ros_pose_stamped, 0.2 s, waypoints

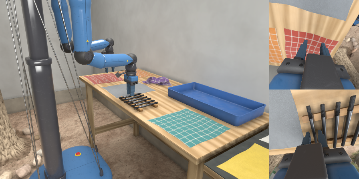R 376 -171 36, 0 0 -100, 0 -100 0, 27. L 420 221 101, -1 0 -100, -100 0 1, 45. Base. Camera -265 -1200 478, 52 79 -32, 84 -54 1
right_pose: {position: {x: 0.3764, y: -0.1710, z: 0.0360}, orientation: {x: -1.000, y: -0.002, z: 0.001, w: 0.002}}
right_gripper: {position: 0.0273}
left_pose: {position: {x: 0.4197, y: 0.2209, z: 0.1005}, orientation: {x: 0.708, y: -0.706, z: -0.003, w: 0.000}}
left_gripper: {position: 0.0450}
base: {forward: 0.0000, left: 0.0000, turn_left: 0.000}

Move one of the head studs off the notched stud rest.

right_pose: {position: {x: 0.3765, y: -0.1710, z: 0.0287}, orientation: {x: -1.000, y: -0.002, z: 0.001, w: 0.002}}
base: {forward: 0.0001, left: 0.0001, turn_left: 0.000}
